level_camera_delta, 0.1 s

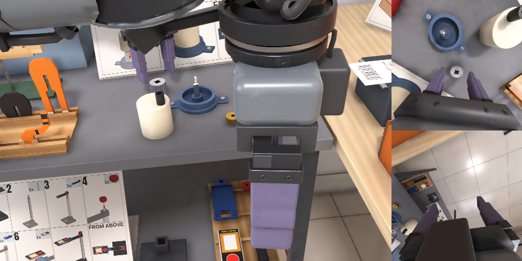R 42 230 228, 0 100 0, -12 0 -99, 94. L -109 353 679, 0 100 0, -82 0 -57, 52. Base. Camera 409, -5 60 80, 100 8 0

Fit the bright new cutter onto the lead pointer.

R500500500 L500518501 B500500500
